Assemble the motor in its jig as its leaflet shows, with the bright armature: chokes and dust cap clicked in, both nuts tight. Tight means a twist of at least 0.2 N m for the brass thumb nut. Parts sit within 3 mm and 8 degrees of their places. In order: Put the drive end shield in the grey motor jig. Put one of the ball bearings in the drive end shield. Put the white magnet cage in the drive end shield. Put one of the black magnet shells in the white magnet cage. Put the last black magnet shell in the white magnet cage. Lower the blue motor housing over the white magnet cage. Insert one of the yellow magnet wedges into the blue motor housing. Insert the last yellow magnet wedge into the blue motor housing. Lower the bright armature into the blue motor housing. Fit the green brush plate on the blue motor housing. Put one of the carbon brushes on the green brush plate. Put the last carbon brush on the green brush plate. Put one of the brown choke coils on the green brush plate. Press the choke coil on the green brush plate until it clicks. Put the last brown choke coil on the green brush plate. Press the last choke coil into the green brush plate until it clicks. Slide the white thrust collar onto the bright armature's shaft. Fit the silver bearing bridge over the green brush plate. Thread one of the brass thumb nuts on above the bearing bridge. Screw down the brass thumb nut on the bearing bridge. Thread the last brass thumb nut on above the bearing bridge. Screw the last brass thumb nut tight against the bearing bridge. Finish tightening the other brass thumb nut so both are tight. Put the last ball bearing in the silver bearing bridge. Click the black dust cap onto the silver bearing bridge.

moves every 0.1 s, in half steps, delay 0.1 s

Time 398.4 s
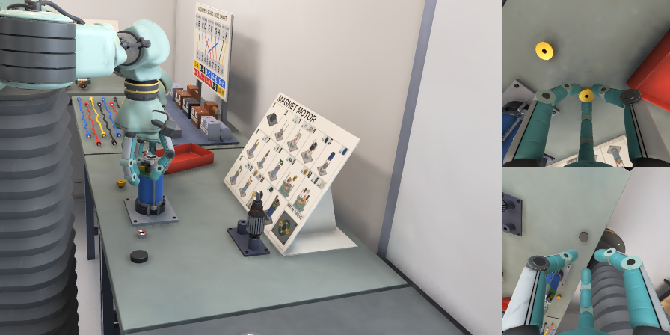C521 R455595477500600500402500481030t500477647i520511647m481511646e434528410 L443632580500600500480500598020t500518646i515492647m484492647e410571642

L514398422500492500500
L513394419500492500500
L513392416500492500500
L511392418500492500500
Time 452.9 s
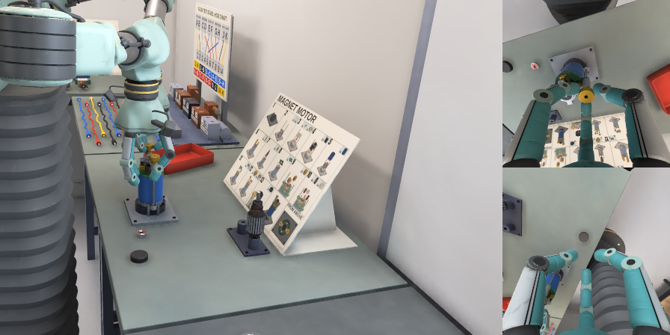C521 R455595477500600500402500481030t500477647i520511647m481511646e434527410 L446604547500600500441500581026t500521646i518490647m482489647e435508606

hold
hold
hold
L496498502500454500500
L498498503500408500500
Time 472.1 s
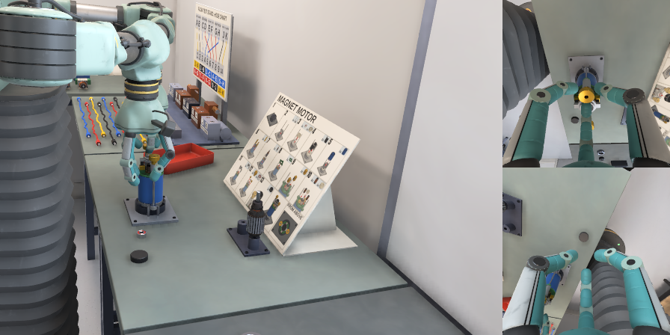C521 R455595477500600500402500481030t500477647i520511647m481511646e434527410 L446604547500600500558500581031t500523647i520488646m479488646e435539617

L498498503500352500500t500495500i497502500m503502500
L499498502500354500500m504502500
L497498500500360500500t500495500i497502500m504502500
L497498500500398500500t500495500i496502500m504502500
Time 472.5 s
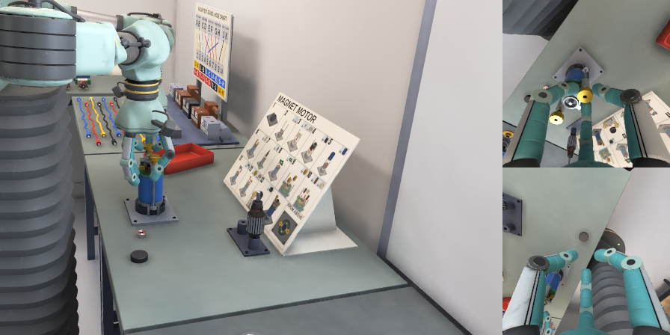C521 R455595477500600500402500481030t500477647i520511647m481511646e434527410 L446604548500600500480500598024t500519647i518490646m482490647e435547617

Lt500495500i500499500m504502500
L496498502500478500500t500498499i497501499m502502499
Lt500495497i493503496m506505496
L497498500i491504496m507505496
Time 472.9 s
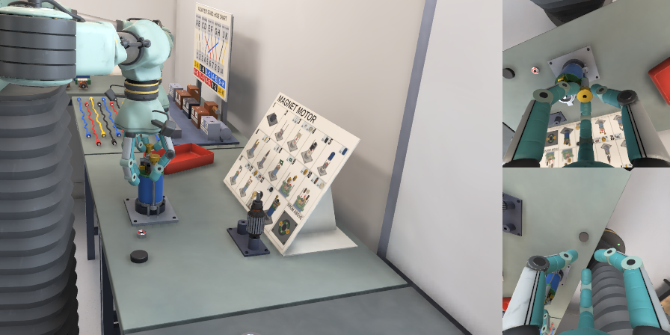C521 R455595477500600500402500481030t500477647i520511647m481511646e434527410 L446604548500600500448500585021t500516647i517490646m484490647e434552616

Lt500496498i493503497m505504497
L499496502500520500500i494503498
L499496502500558500500
L499496502500592500500m506504497
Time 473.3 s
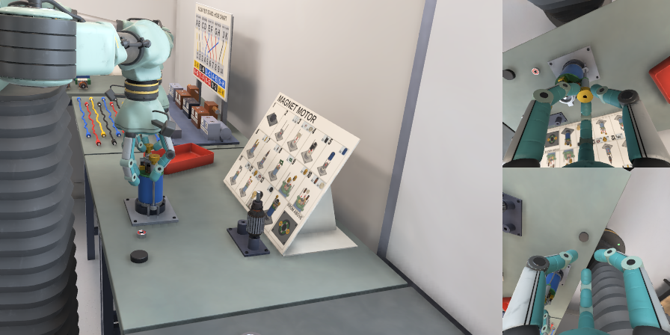C521 R455595477500600500402500481030t500477647i520511647m481511646e434527410 L446604547500600500452500588021t500516647i517491646m483491646e434551616

L496496502500612500500
L496496502500620500500m507502497
L496496502500622500500
L497496500500622500500t500495498
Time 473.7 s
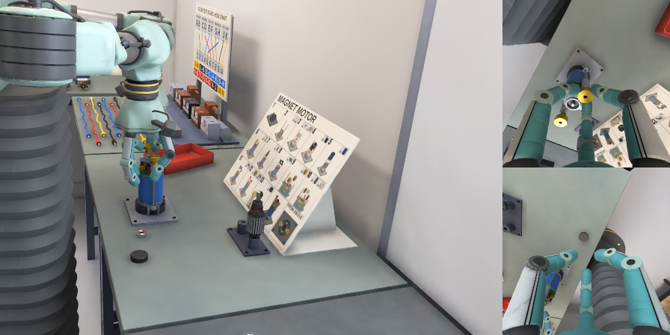C521 R455595477500600500402500481030t500477647i520511647m481511646e434527410 L446604548500600500511500599020t500516647i516490646m483491646e435546617

L497496500500622500500t500496498i497504498
L496498502500602500500
L496496502500566500500
hold
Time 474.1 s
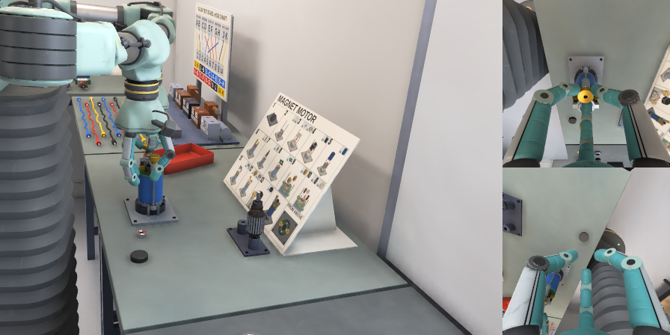C521 R455595477500600500402500481030t500477647i520511647m481511646e434527410 L446604547500600500570500571021t500517647i516490646m483491646e436538616

Lm507501498
hold
hold
L497496500497506500500t500494497i494505497m509503496
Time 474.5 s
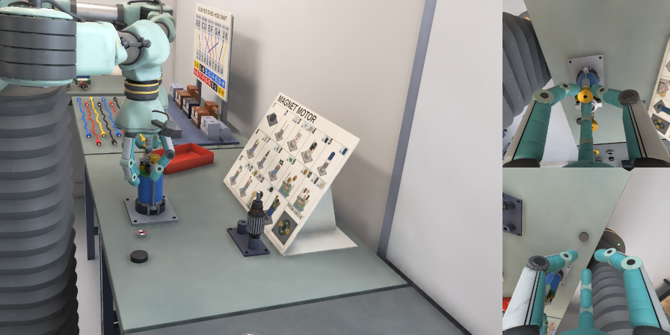C521 R455595477500600500402500481030t500477647i520511647m481511646e434527410 L446604547500600500574500568021t500517647i516490646m483491647e436538616

L496496499497518500500t500488494i487510492m517507491
L496496499498554499500t500481490i479514486m524512485
L494496501500592500500t500480489i477514484m525512484
L497496500500622500500i477514485
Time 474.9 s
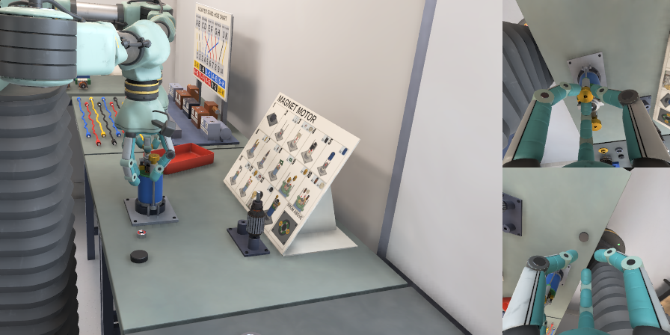C521 R455595477500600500402500481030t500477647i520511647m481511646e434527410 L446604547500600500588500548018t500516646i516492645m485491646e436536616

L497496500500634500500t500479488i475515483m526513482
L496496502500640500500t500477486i473517480m529515479
L496496502500634500500t500475484i470518477m531516476
L496496502500598500500m531516477
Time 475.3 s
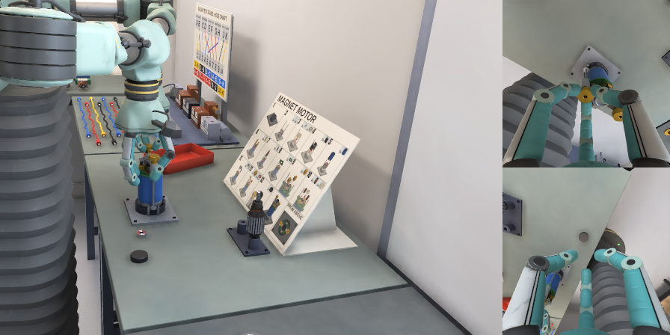C521 R455595477500600500402500481030t500477647i520511647m481511646e434527410 L446604547499600500597501475018t500515646i515492645m485491645e436529615

hold
hold
hold
hold
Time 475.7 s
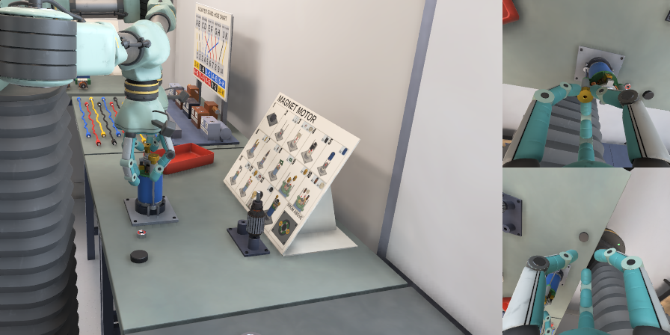C521 R455595477500600500402500481030t500477647i520511647m481511646e434527410 L446604547499600500588501453018t500515645i516492645m485491645e436528614

hold
L496494502500546500500
L496496502500592500500
L496496502500630500500
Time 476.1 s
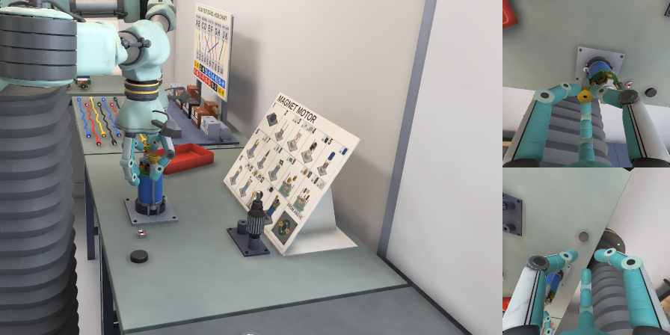C521 R455595477500600500402500481030t500477647i520511647m481511646e434527410 L446604547499600500582501443018t500515645i516492645m485491645e436527614

L496494502500642500500
L496496502500646500500
L496496502500640500500
L498496503500602500500
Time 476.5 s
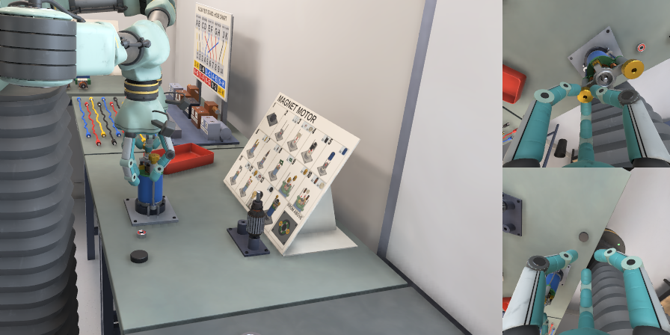C521 R455595477500600500402500481030t500477647i520511647m481511646e434527410 L446604547500600501518501402018t500515645i515491645m485491645e436522612

hold
hold
hold
hold
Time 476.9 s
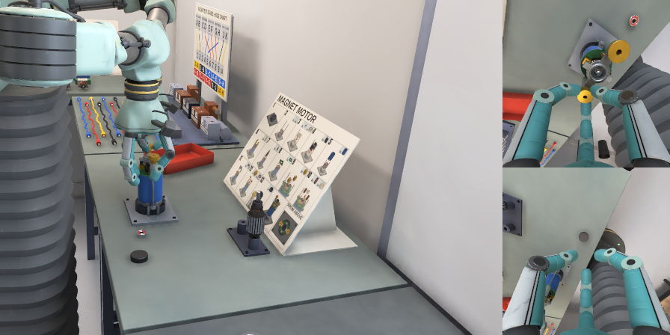C521 R455595477500600500402500481030t500477647i520511647m481511646e434527410 L446604547500600501484501401018t500515645i515491645m485491645e436519611

hold
L497494500500542500500
L497494500500584500500
L497494500500616500500
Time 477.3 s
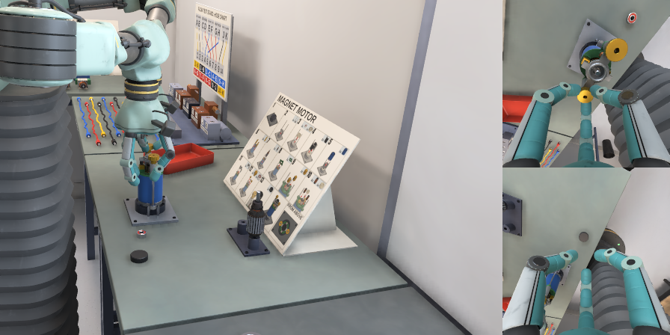C521 R455595477500600500402500481030t500477647i520511647m481511646e434527410 L446604547500600501467501406018t500515645i515491645m485491645e436518611

L497496500500628500500
L496496502500632500500
L497496500500626500500
L497496500499592502500
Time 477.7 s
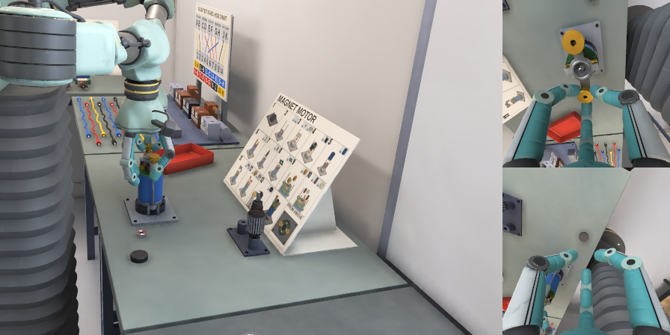C521 R455595477500600500402500481030t500477647i520511647m481511646e434527410 L446604547500600501418501443018t500515645i515490645m484492645e436514609

L499496502500552500500
hold
hold
Lt500476485i473521477m533514476
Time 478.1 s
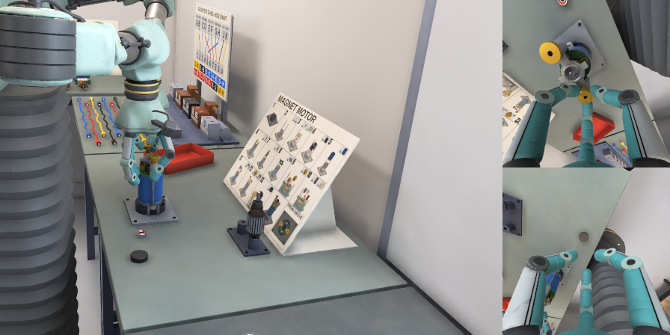C521 R455595477500600500402500481030t500477647i520511647m481511646e434527410 L446604547500600501404501471018t500515645i514490645m484493645e436512608

hold
L497496500500522500500
L497496500500560500500
L497496500500596500500
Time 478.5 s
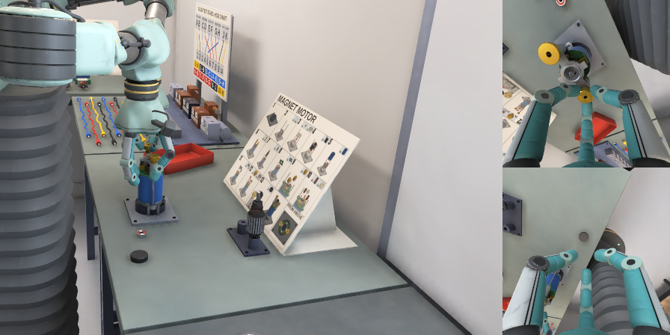C521 R455595477500600500402500481030t500477647i520511647m481511646e434527410 L446604547500600501402501482018t500515645i514490645m484492645e436512608

L497496500500616500500
L497496500500602500500m534513476
L497496500500566500500
Li473522478
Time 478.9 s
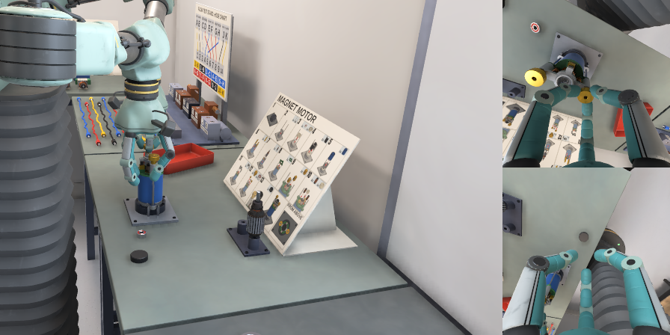C521 R455595477500600500402500481030t500477647i520511647m481511646e434527410 L446604547501600501405500533018t500515645i514490645m484492645e435510607

L499496502498512499500
hold
hold
L497496500
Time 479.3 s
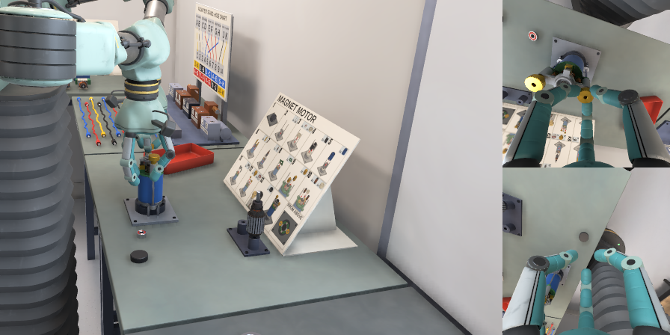C521 R455595477500600500402500481030t500477647i520511647m481511646e434527410 L446604547501600500409501541018t500515645i514490645m484492645e435509607

Lt500481490i479518485m527510484
Lt500493497i492507496m510503496
Lt500501500i501500500m499500500
Lt500502500i502499500m499499500
Lt500502499i503498499m498498499
Lt500501499i502499500
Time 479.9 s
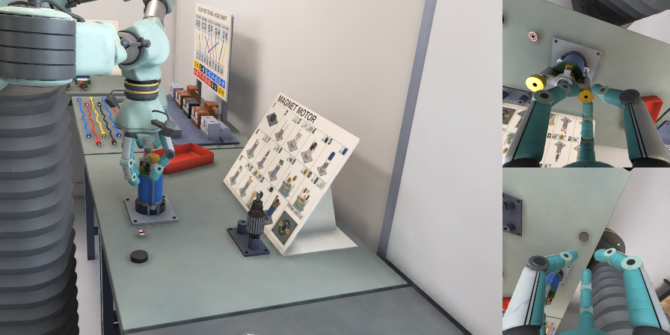C521 R455595477500600500402500481030t500477647i520511647m481511646e434527410 L446604547501600500409501541023t500518646i516489646m481492646e435509607

Lt500501499
hold
L496498502500492500500m501500501
L496498502500456500500m501500500
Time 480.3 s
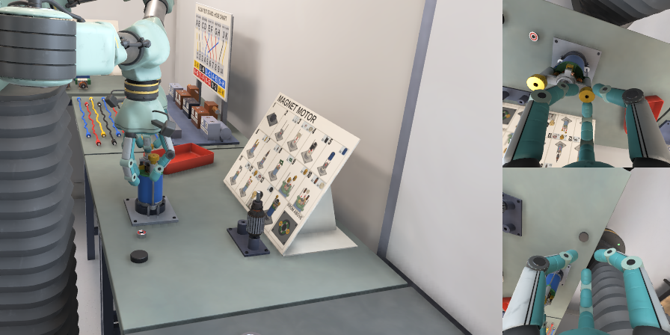C521 R455595477500600500402500481030t500477647i520511647m481511646e434527410 L446604547501600500408501540026t500520645i517488646m480490646e435509607

L497498500499412502500
L497498500499380502500t500501500
L498498503500364500500i501500500m500499500
L496498502500360500500
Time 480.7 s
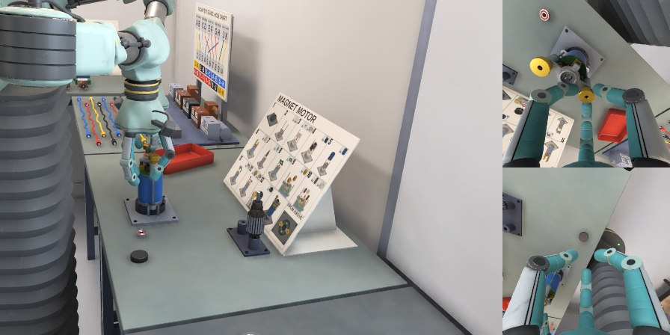C521 R455595477500600500402500481030t500477647i520511647m481511646e434527410 L446604547500600500400500495026t500520645i518488646m481490646e435511608

L496498502500358500500
L496498502500358500500t500501501m499499501
L499498502500358500500t500502501i501500501
L499498502500358500500
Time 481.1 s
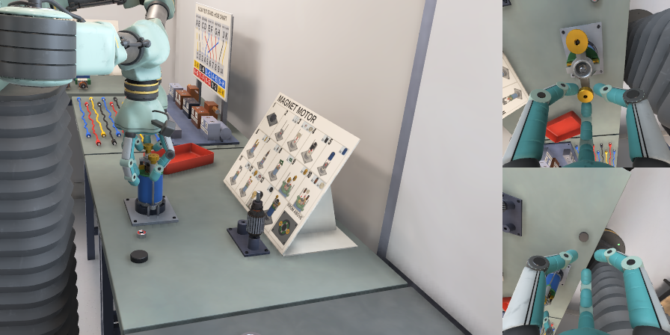C521 R455595477500600500402500481030t500477647i520511647m481511646e434527410 L446604547500600501433500425028t500521646i518488646m480489646e436515610

L499498502500356500500i501500500
L496498502500356500500i501500500
L496498502500364500500t500501500
L497498500500402500500
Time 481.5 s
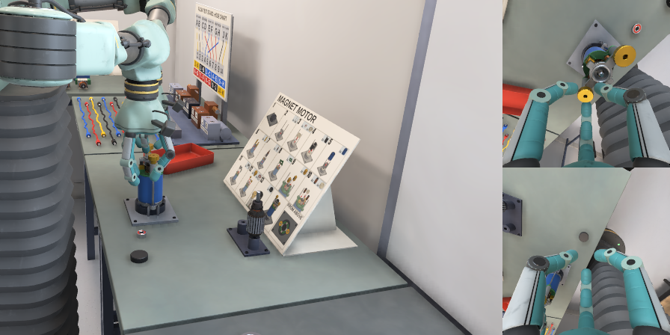C521 R455595477500600500402500481030t500477647i520511647m481511646e434527410 L446604547499600500507500400030t500523646i520488646m480489647e436520612

hold
L497498500501478498500
Lt500497500i497502500m504502500
Lt500496500i496502500
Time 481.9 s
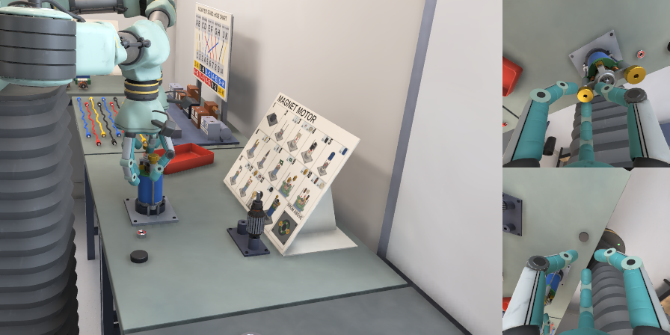C521 R455595477500600500402500481030t500477647i520511647m481511646e434527410 L446604547499600500540501408030t500523646i520488646m480489647e436523613

Lt500496500i496502500m505502500
Lt500496500i501500500m505502500
Lt500496501i501500500m502501500
Lt500498501m500500499
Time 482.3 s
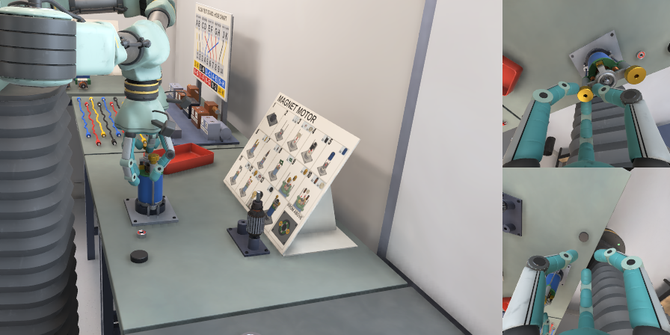C521 R455595477500600500402500481030t500477647i520511647m481511646e434527410 L446604547499600501540501408023t500519646i519489647m484491647e436523613

Lt500498499i493503498m505503498
Lt500495496i489506495m510505495
Lt500496497i491505496m509505496
Lt500497498i493503497m506503497
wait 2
L499496502500506500500t500492496i488506494m512506494
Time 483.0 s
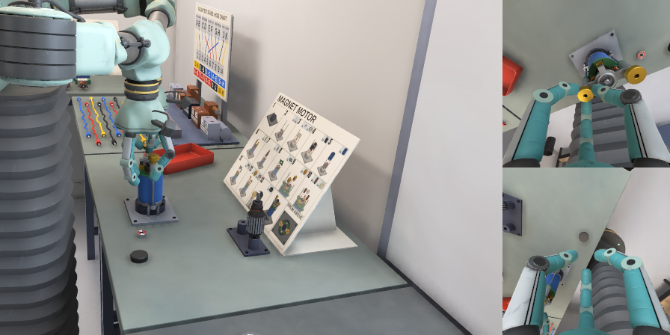C521 R455595477500600500402500481030t500477647i520511647m481511646e434527410 L446604547499600501540501408021t500518646i517490646m485492646e436523613

L499496502500516500500t500486493i480511489m520510488
L499496502500544500500t500482491i476513485m524513485
L497496500498566499500
L497496500498560499500m525512484
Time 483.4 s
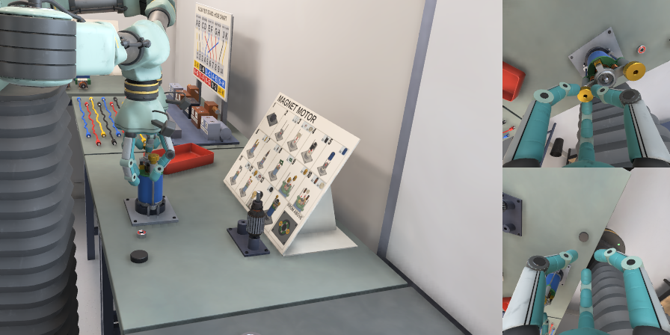C521 R455595477500600500402500481030t500477647i520511647m481511646e434527410 L446604547499600501522501402018t500516645i515489646m484494646e436521612

L496496502500538500500i478515485m526510484
L496496502500516500500i480517486
Lt500481489i478520483m530510481
Lt500479487i476522480m533511478
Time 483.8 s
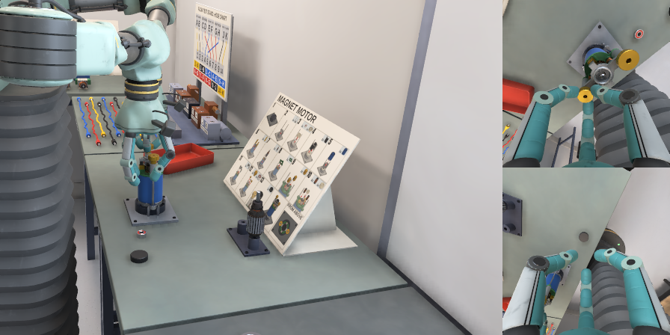C521 R455595477500600500402500481030t500477647i520511647m481511646e434527410 L446604547500600501506501400018t500516645i513488645m484495646e436520612

Lt500477486i473524477m536512475
hold
hold
L496494502i474525477m536511475
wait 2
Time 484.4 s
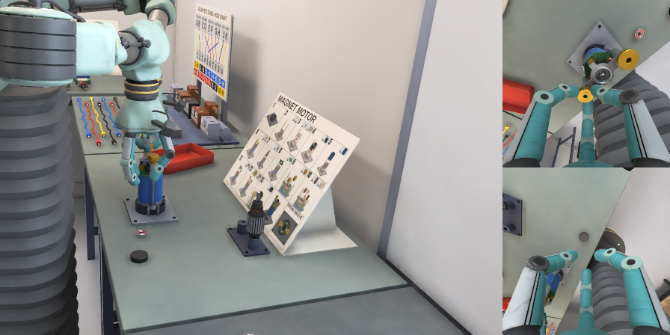C521 R455595477500600500402500481030t500477647i520511647m481511646e434527410 L446604547500600501506501400018t500516645i514489646m485494646e436520612

hold
hold
L497494500500524500500
L497494500500544500500i473525477m536510475
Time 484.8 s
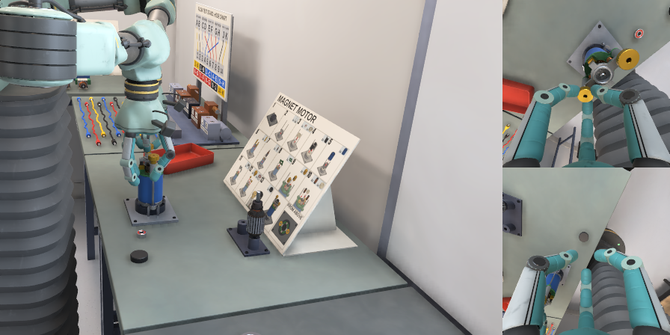C521 R455595477500600500402500481030t500477647i520511647m481511646e434527410 L446604547499600501506501400018t500516645i514489646m485494646e436520612

L497494500500542500500
hold
hold
hold
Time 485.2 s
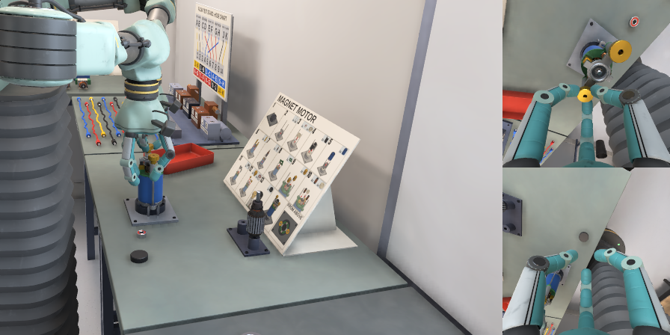C521 R455595477500600500402500481030t500477647i520511647m481511646e434527410 L445604547499600501486501401018t500516645i515489646m485493646e436519611

Lt499477486i473526476m536510475
hold
hold
hold
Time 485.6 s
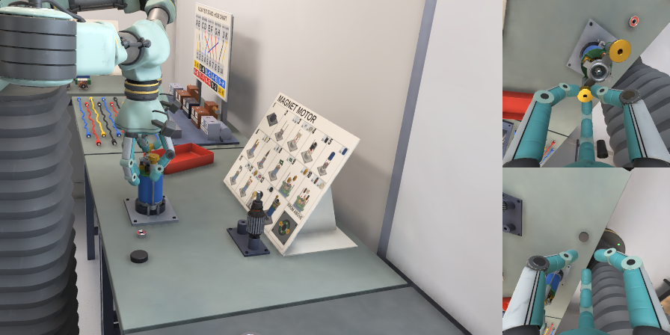C521 R455595477500600500402500481030t500477647i520511647m481511646e434527410 L446604547499600501486501401018t500516645i515489646m486493646e436519611

hold
L497494500
hold
hold
